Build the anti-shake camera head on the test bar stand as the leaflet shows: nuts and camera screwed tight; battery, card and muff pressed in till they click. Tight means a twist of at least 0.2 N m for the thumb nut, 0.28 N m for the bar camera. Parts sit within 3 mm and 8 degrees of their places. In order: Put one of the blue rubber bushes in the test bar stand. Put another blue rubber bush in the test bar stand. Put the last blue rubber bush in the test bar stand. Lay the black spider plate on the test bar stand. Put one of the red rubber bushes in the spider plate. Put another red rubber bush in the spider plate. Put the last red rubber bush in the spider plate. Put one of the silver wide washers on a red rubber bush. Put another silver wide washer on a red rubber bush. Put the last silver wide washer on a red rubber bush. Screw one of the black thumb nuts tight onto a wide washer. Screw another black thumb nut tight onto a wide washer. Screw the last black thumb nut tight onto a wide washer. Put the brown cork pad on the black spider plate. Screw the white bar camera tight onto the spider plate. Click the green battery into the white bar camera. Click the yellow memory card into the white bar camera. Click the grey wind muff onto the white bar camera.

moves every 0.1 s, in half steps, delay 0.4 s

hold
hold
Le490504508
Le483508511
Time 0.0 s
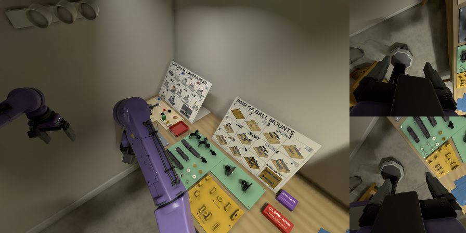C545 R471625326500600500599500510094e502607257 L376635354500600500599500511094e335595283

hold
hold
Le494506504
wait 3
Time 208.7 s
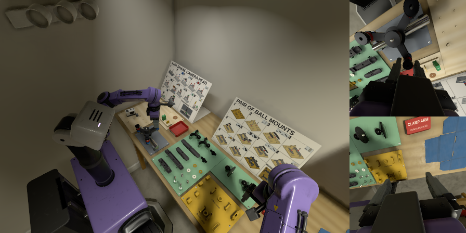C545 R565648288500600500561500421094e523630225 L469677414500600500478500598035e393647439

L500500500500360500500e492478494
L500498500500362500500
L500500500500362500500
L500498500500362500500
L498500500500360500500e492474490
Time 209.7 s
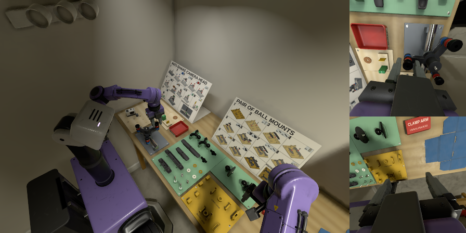C545 R565648288500600500561500421094e524630225 L469677414500600500426500433035e389636435

L500500500500362500500e493470486
L500498500500360500500
L500498500500360500500
L500498500500366500500e493468482
L500500500500392500500
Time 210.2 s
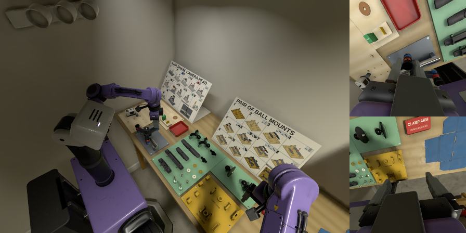C545 R565648288500600500561500421094e524629225 L469677414500600500510500400035e388631433

L500500500500424498500
L500500500500458498500
hold
hold
hold
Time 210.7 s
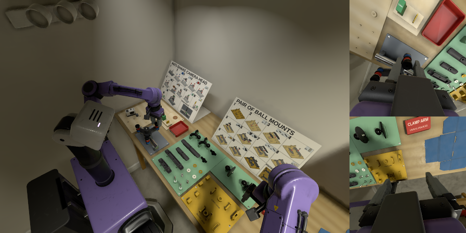C545 R565648288500600500561500421094e524630225 L469677414500600500589501454035e387624429

L500500500500500500486
hold
hold
hold
L500500500500508500500
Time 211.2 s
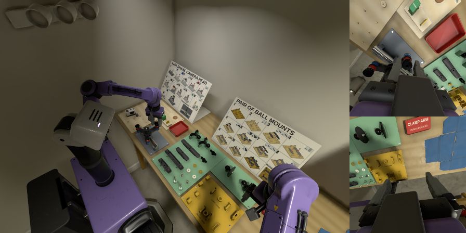C545 R565648288500600500561500421094e523630225 L469677414500600500596500471035e386623428

L500500500500548500495
L500500500500592500500e505528518
L500500500500624500500
L502500500500636500500
L502500500500638500500e509536518
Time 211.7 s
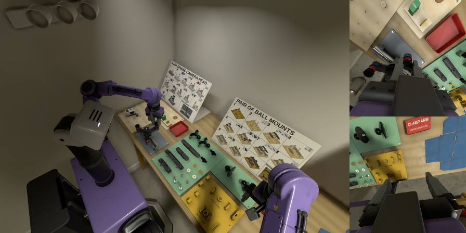C545 R565648288500600500561500421094e524630225 L469677414500600500595500469025e386623428

L502500500500640500500
L500500500500640500500
L500500500500640500500e507532514
L500500500500638500500
L500500500500638500500
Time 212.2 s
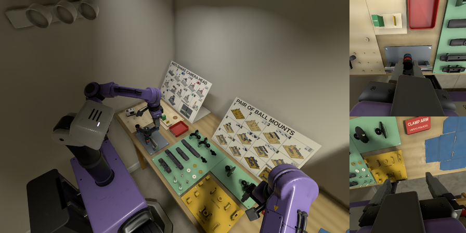C545 R565648288500600500561500421094e524630225 L469677414500600500523500403025e388630433

L502500500500640500500e512526511
L502500500500640500500
L502500500500640500500
L502500500500640500500e508530510
L502500500500640500500
